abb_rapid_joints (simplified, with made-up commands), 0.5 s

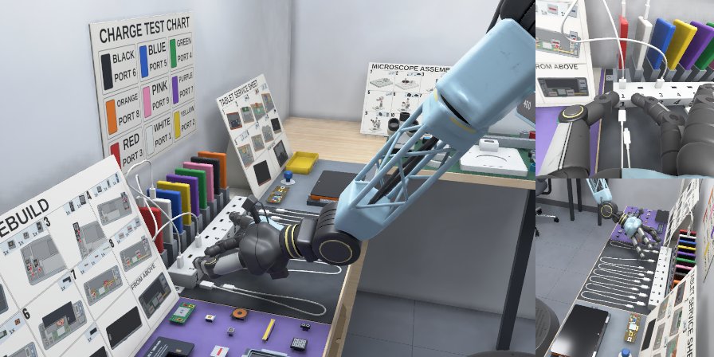R joints -58 78 -37 105 55 -35 109, 818 182 69, 87 -30 -38, -32 -95 3, 19, tips 0 -21 176, 30 120 161, 0 21 178, -30 126 156. Torso joints 602. Base. Camera 640 1054 574, 7 -93 -36, -100 -8 1
MoveAbsJ [-58.4,78.2,-37.0,104.6,54.9,-35.3,109.5], v10, fine, tool0;
g_MoveTo 18.7;
Set_thumb [0.0,-21.1,175.8];
Set_index [30.3,120.5,160.7];
Set_middle [0.0,20.9,177.5];
Set_ring [-30.3,125.7,155.9];
Set_torso [601.7];
Set_base [0.0,0.0,0.0];

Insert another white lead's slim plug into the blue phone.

MoveAbsJ [-59.1,78.0,-36.9,105.4,55.4,-35.5,109.5], v20, fine, tool0;
Set_thumb [0.0,-21.5,176.0];
Set_index [30.3,125.8,155.4];
Set_middle [0.0,20.7,177.6];
Set_ring [-30.3,126.0,155.6];
